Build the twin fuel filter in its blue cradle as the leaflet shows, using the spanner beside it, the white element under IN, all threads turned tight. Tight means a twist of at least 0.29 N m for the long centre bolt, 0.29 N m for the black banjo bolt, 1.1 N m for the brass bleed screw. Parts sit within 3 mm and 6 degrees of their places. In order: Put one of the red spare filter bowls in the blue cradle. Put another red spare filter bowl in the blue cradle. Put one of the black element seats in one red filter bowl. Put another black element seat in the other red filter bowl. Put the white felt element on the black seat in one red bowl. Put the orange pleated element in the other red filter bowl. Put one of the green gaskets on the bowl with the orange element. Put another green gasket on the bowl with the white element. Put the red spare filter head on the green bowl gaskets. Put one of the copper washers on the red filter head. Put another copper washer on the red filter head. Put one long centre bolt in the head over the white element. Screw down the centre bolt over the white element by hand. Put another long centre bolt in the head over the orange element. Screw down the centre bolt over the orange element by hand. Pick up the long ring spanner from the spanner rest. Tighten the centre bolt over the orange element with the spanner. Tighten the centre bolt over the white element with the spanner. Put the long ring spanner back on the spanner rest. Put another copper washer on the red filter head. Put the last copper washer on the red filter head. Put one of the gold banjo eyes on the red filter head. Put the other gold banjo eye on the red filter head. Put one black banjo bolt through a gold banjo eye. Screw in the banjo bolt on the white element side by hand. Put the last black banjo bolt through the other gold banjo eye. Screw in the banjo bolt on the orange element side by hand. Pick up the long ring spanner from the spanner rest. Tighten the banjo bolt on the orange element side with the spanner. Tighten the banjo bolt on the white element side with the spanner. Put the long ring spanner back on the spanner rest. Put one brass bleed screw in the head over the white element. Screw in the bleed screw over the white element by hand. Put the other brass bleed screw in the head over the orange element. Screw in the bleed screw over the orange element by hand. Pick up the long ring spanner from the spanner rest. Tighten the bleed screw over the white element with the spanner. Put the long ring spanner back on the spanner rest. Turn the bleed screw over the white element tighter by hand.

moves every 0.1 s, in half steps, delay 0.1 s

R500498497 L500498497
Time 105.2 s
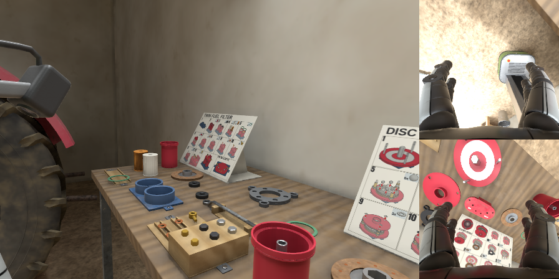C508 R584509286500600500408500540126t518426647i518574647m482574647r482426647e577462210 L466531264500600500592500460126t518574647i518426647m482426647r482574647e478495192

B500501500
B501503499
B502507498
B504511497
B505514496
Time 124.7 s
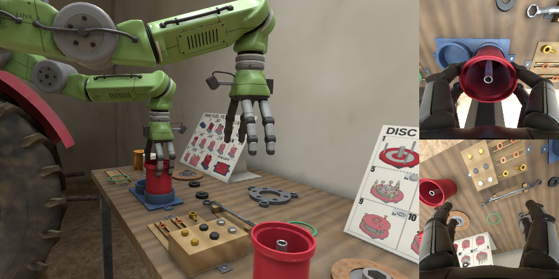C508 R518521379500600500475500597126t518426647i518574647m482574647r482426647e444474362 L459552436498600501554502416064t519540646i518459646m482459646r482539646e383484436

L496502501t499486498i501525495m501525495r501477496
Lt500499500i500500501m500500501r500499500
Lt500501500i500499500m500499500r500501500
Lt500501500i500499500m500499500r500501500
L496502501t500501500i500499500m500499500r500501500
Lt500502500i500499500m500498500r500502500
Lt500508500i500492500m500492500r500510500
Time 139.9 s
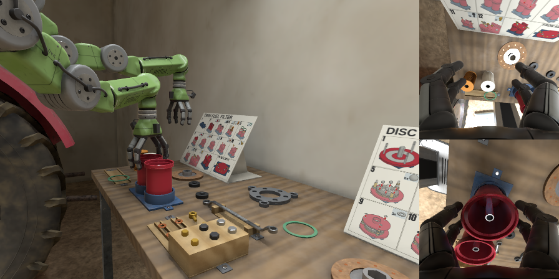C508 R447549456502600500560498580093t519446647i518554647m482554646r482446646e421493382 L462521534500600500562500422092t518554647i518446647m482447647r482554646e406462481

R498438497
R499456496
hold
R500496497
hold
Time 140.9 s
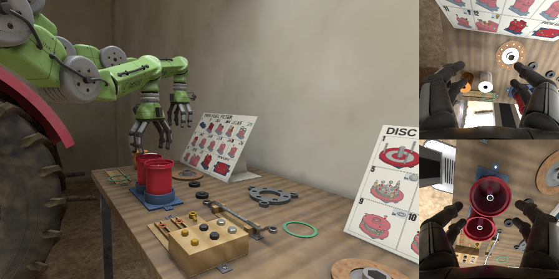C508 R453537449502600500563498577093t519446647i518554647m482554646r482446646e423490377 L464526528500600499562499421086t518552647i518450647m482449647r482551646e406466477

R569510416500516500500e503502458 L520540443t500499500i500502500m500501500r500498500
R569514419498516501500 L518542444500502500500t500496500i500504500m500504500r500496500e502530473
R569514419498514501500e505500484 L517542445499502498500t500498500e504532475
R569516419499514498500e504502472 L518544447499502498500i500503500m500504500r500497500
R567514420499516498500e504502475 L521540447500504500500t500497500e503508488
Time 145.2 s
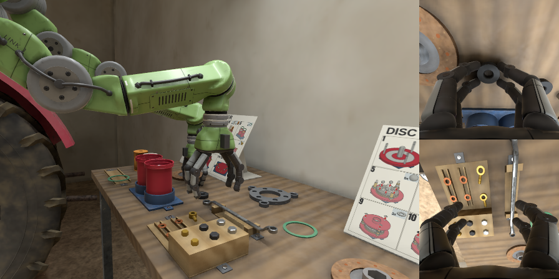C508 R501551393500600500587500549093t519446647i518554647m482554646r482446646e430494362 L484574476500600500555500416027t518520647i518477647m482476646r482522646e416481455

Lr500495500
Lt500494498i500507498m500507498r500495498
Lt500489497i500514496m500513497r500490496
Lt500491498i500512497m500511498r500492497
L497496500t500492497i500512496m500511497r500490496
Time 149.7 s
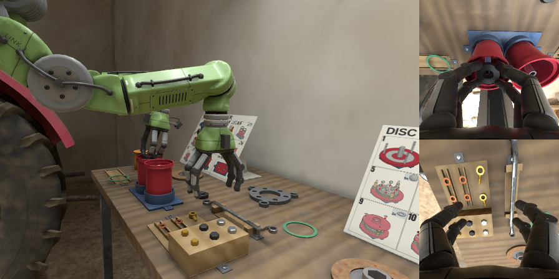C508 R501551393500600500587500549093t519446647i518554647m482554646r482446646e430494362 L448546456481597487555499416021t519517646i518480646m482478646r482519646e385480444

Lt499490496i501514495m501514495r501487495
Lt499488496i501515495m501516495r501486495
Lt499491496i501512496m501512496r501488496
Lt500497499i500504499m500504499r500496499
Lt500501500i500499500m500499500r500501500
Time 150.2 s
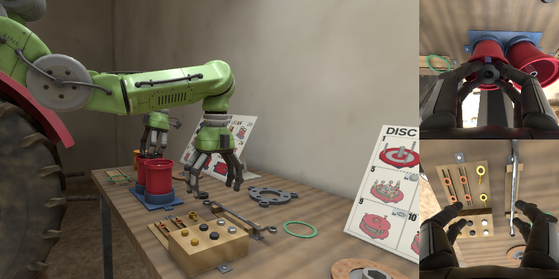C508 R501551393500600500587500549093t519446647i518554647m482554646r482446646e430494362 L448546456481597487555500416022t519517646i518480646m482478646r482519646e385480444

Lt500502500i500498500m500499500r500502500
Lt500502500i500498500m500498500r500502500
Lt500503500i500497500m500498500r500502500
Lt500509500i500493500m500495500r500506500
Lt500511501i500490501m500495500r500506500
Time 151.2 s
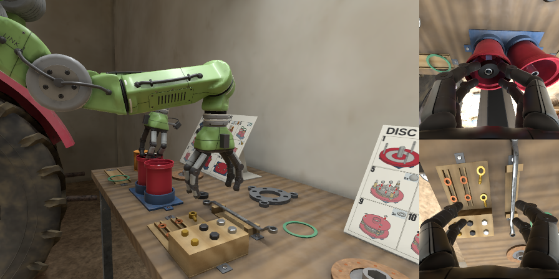C508 R501551393500600500587500549093t519446647i518554647m482554646r482446646e430494362 L447545456481597487555500416037t519526645i518474646m482473646r482527646e385480444

L499454498t500512502i500488501
L499446498t500501501i500501500m500502500r500498500
L499462498t500490499i500514498m500508498r500492498
Lt500483497i500522496m500514496r500485496
L497498500t500498500i500501500m500498501r500502501
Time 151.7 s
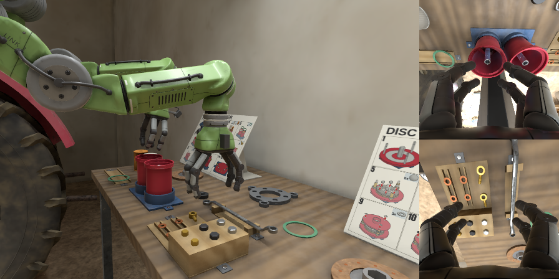C508 R501551393500600500587500549093t519446647i518554647m482554646r482446646e430494362 L448536456482597487554499416035t519526646i518476645m482479645r482521645e385475444

Lt500501501i500497501r500507502
R497500502t500503500i500498500m500498500r500502500
R496506521i500496500m500495500r500506500
R491510542500498500500t500509500i500487500m500486500r500515500
R489512553t500503500i500496500m500497500r500503500
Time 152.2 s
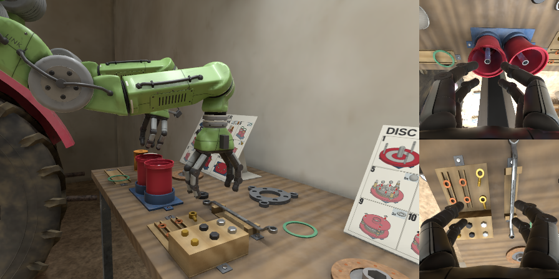C508 R500552397500600499587500549085t519449647i518550647m482549646r482452646e431494363 L448536456481597487554499416039t519528647i518473646m482473647r482527647e385475444

R489512553t500507500i500489500m500489500r500511500
R489512553502498499500t500497500i500501500m500502500r500497500
R488514551t500501500i500498500m500499500r500501500
R488514551t500502500i500501500r500498500
R491512552502498499500t500505500i500490499m500490499r500511499
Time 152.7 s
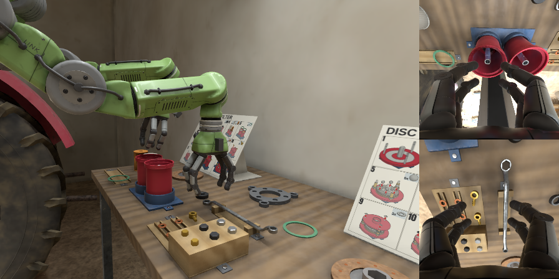C508 R498557412500600499587500550074t519454647i518544647m482545647r482456646e434495368 L448536456482597487554499416039t519527647i518473646m482473647r482527647e385475444

R489512553t500514499i500477497m500476497r500524497
R489512553500498500500t500503500i500497500m500496500r500503500
R488512551501498502500t500503500i500500501m500500501r500499501
R490512550t500501500i500507501m500508501r500492501
R490514550502498499500
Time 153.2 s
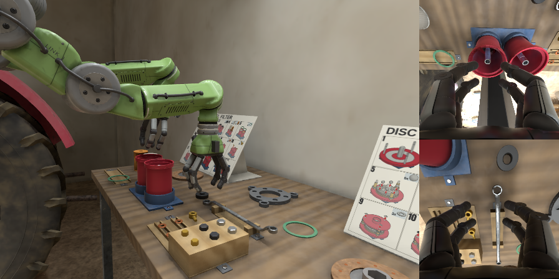C508 R496560425499600499586501551059t519461647i518536647m482536646r482464646e437495375 L448536456481597487554499416039t519527647i518473646m482473647r482527647e385475444

R489514553502496499500i500499500m500499500r500501500
R488514551i500497500m500497500r500503500
R491512552502498499500t500507499i500488498m500488498r500512498
R489512553502498499500t500505500i500497500m500497500r500503500
R489512553t500508499i500490498m500490498r500510498
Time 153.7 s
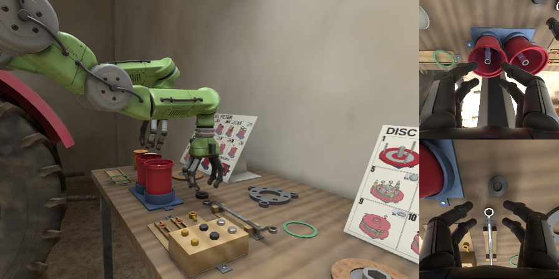C508 R494564439500600499584500554046t519467646i518529646m482529645r482471645e441494384 L448536456482597487554499416039t519527647i518473646m482473647r482527647e385475444

R490512550502498499500t500500501i500501501m500500501r500499501
R490510547t500503500i500495500m500495500r500505500
R494506529t500500501i500503501m500503501r500497501
R496500511m500502501r500498501
hold
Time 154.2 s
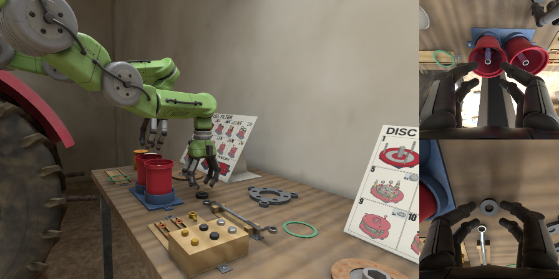C508 R492567449500600500584500554042t519470647i518528646m482528646r482472646e443491390 L448536456482597487554499416039t519527647i518473646m482473647r482527647e385475444

hold
hold
hold
R500500497
hold
R500498497
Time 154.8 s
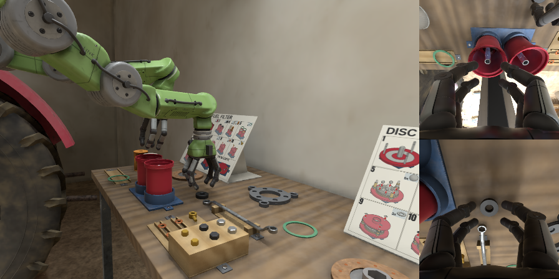C508 R492567448500600500584500554044t519470647i518530646m482530647r482470647e443492390 L448536456481597487554499416039t519527647i518473646m482473647r482527647e385475444

hold
R499498498
hold
R499508498
R501524494
R502536493
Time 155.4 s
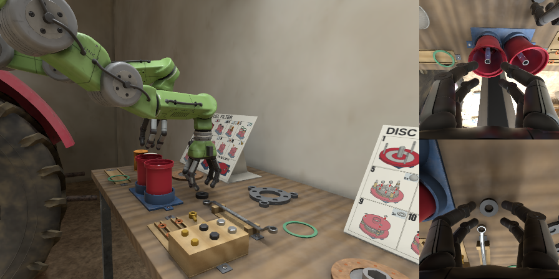C508 R493569448500600500584500554044t519470647i518530646m482530647r482470647e443492390 L448536456482597487554499416039t519527647i518473646m482473647r482527647e385475444

R501536494
R498524497500498500500
hold
R497500500
hold
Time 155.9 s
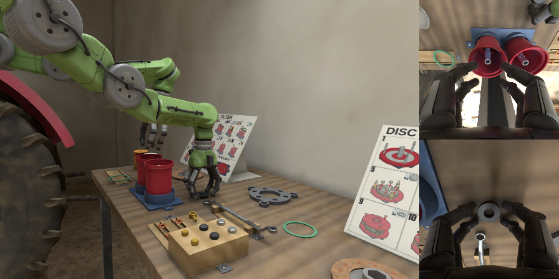C508 R493574448500600500583500555044t519470647i518530646m482530647r482470647e444492391 L448536456482597487554499416039t519527647i518473646m482473647r482527647e385475444

Rt500505500i500495500m500495500r500505500
hold
Rt500505500m500495500r500505500
Rt500505500i500495500m500495500r500505500
Rt500505500i500496500m500495500r500505500
Rt500505500i500496500m500495500r500505500
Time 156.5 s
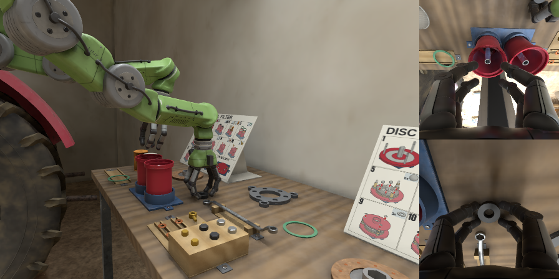C508 R493574448500600500583500555031t519477647i518524646m482524647r482476647e444492391 L448536456481597487554499416039t519527647i518473646m482473647r482527647e385475444

Rt500502500i500495500m500495500r500505500
Ri500499499m500498499r500502499
Rt500506498i500492498m500491497r500508497
Rt500511496i500487495m500486494r500514494
Rt500513495i500483494m500482494r500517494
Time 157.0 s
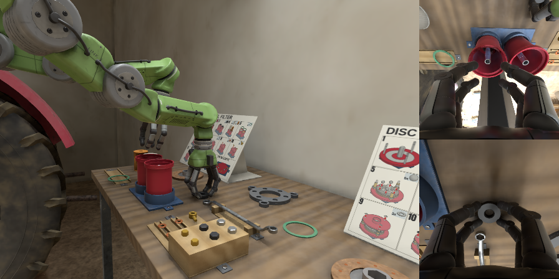C508 R493574448500600500583500555026t519480647i518522646m482521646r482480646e444492391 L448536456481597487554499416039t519527647i518473646m482473647r482527647e385475444

Rm500483494
R499490498
R499476498r500515495
R499462498
R499450498
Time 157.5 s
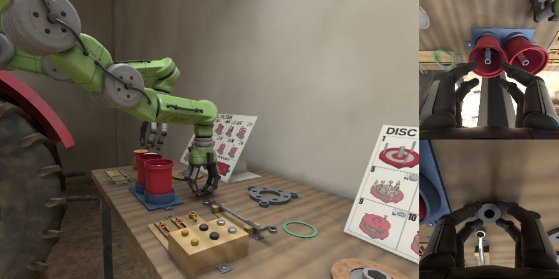C508 R493570448500600500584500555025t519480646i518521646m482520646r482481646e443492390 L448536456481597487554499416039t519527647i518473646m482473647r482527647e385475444

R499454498
R499474498
hold
hold
R497458500e500484500 L501494544503494498500e503502500
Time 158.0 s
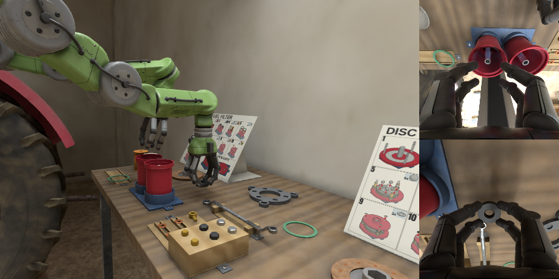C508 R493564448500600500583500555025t519480646i518521646m482520646r482481646e443492389 L448536456481597487554499416039t519527647i518473646m482473647r482527647e385475444

R493416498e500486500 L504490589506490495500e512500526
R481398494 L507486610508488491500
R462410486 L504490609508488491500
R441422481 L504486609508488491500
R422442473 L504486609510488493500
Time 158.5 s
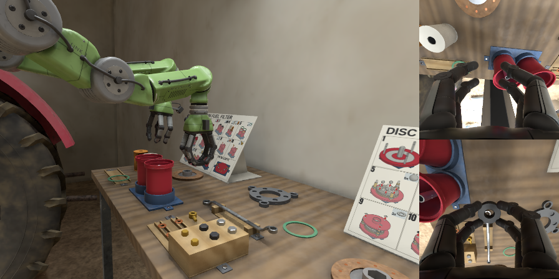C508 R486543445501600501583499555025t519480646i518521646m482520646r482481646e437490385 L450533483488599491563500422039t519527647i518473646m482473647r482527647e388475452

R409468468 L506486608510488493500
R404488465 L506486608510488490500
R401500464 L507486610510488490500e521502552
R408504467 L507486610508488491500
R442504479 L507486610508488491500
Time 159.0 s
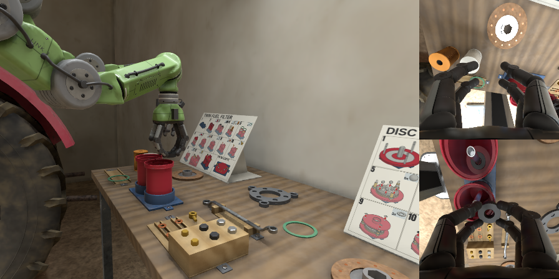C508 R462539437501600500583499555025t519480646i518521646m482520646r482481646e423494372 L452531512496600496571500430039t519527647i518473646m482473647r482527647e395473466

R477500492 L505486604508488491500
R496500498500502503500 L503492565
L501496524505498496500
R499498496498500501500
Re498472497
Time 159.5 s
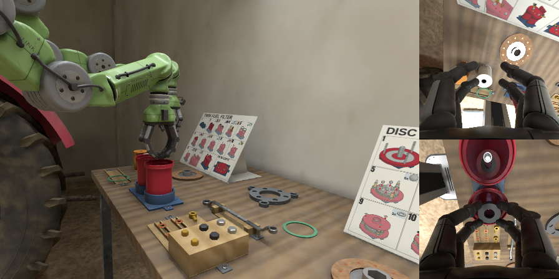C508 R459539436500600500584500555025t519480646i518521646m482520646r482481646e422494371 L453529527500600499575500434039t519527647i518473646m482473647r482527647e397471473

R496498495500500500500e498476497
Re499486498 Le503504500
hold
hold
hold
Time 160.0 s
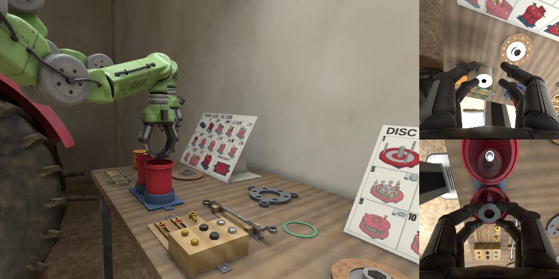C508 R459539436500600499584501555025t519480646i518521646m482520646r482481646e422492370 L453529526500600500575500434039t519527647i518473646m482473647r482527647e397472473

hold
L499498496
L501496494
hold
hold
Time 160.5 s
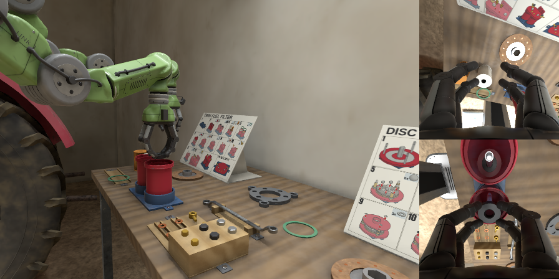C508 R459539436500600500584500555025t519480646i518521646m482520646r482481646e422492370 L453529526500600500575500434039t519527647i518473646m482473647r482527647e397472473

hold
R500508497512500506500
R502514493522500513500
R502520489526500518500
R500522490524500515500
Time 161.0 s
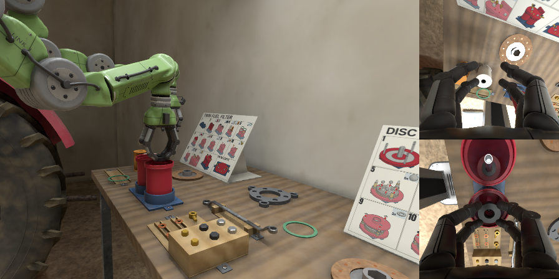C508 R459541436492599512584500555025t519480646i518521646m482520646r482481646e421495366 L453529526500600500575500434039t519527647i518473646m482473647r482527647e397472473

R500522493514500509500
R500518497
R500512500
hold
Rt499511496i501484494m501484494r501514495
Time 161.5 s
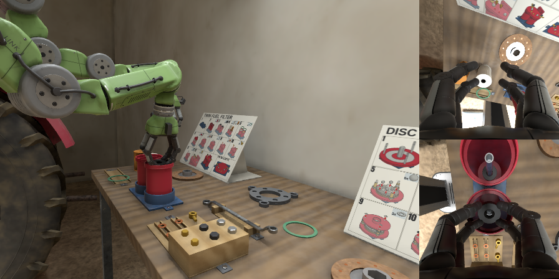C508 R459546436488598518584500555025t519480646i518521646m482520646r482481646e420497364 L453529526500600500575500434039t519527647i518473646m482473647r482527647e397472473

Ri501484494m501485495r501514495
Rt499508497i501488496m501488496r501511497
Rt500503499i500496499m500496499r500504499
Rt501500500i500501500m500501500r500499500
Rt500499500i500502500m500501500r500499500
Rt500498500i500502500m500502500r500498500
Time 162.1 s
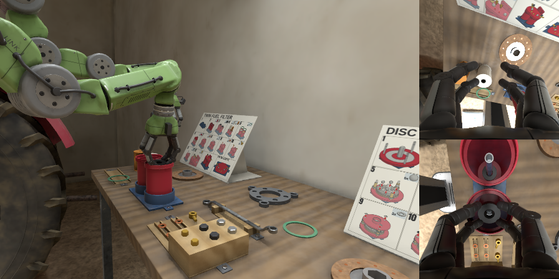C508 R459545436488598518584500555027t519479646i518523646m482521646r482480646e420497364 L453529526500600500575500434039t519527647i518473646m482473647r482527647e397472473

Rt500498500i500502500m500503500r500497500
Rt500495500i500504500m500506500r500494500
Rm500507500r500492500
Rm500508501r500491501
Rm500509501r500490501
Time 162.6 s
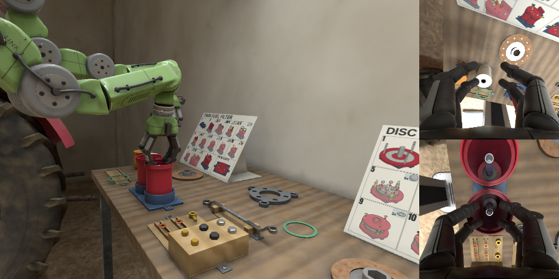C508 R459545436488598518584500555037t519474647i518527646m482523645r482478645e420497364 L453529526500600500575500434039t519527647i518473646m482473647r482527647e397472473

R499498496t499499500m500509502r500491502
R499486496m500510502r500490502
R499470496
R499454498r500493501
R499446498m500498499r500499500
